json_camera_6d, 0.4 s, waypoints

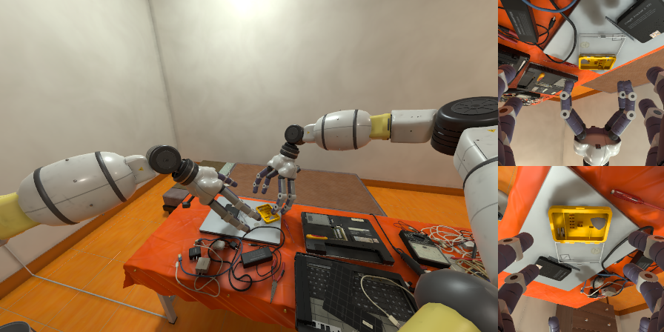R 100 167 831, -34 90 27, 44 40 -80, 149, tips 30 -88 234, 29 87 234, -29 87 234, -29 -88 234. L -43 154 689, 63 52 58, -41 -40 82, 202, tips 30 117 235, 29 -117 234, -29 -117 234, -29 117 234. Camera 635, 0 -90 -44
{"right": {"position": [0.100, 0.167, 0.831], "rotation": [0.831, 0.153, 0.535, 0.442, 0.401, -0.802], "gripper": 0.149, "thumb": [0.030, -0.088, 0.234], "index": [0.029, 0.087, 0.234], "middle": [-0.029, 0.087, 0.234], "ring": [-0.029, -0.088, 0.234]}, "left": {"position": [-0.043, 0.154, 0.689], "rotation": [-0.655, 0.755, 0.038, -0.415, -0.402, 0.817], "gripper": 0.202, "thumb": [0.030, 0.117, 0.235], "index": [0.029, -0.117, 0.234], "middle": [-0.029, -0.117, 0.234], "ring": [-0.029, 0.117, 0.234]}}

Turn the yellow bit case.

{"right": {"position": [0.076, 0.210, 0.846], "rotation": [0.840, 0.163, 0.518, 0.423, 0.400, -0.813], "gripper": 0.150, "thumb": [0.030, -0.088, 0.234], "index": [0.029, 0.088, 0.234], "middle": [-0.029, 0.088, 0.234], "ring": [-0.029, -0.088, 0.234]}, "left": {"position": [-0.043, 0.154, 0.689], "rotation": [-0.655, 0.755, 0.039, -0.415, -0.402, 0.816], "gripper": 0.201, "thumb": [0.030, 0.116, 0.235], "index": [0.029, -0.116, 0.234], "middle": [-0.029, -0.117, 0.234], "ring": [-0.029, 0.117, 0.234]}}
